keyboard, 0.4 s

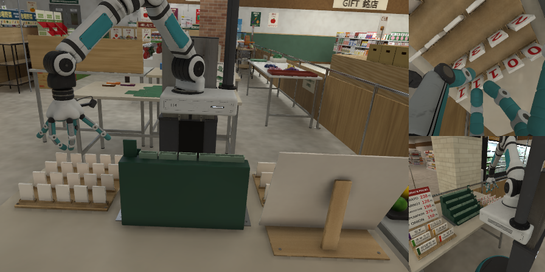R -415 366 892, 0 100 0, -1 0 -100, 18, tips 0 -17 147, 113 -37 129, 10 14 146, -10 14 146, -111 -36 131. Base. Camera 531, 1 34 94, 100 -4 0

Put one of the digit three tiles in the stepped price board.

> d2 f26 s1
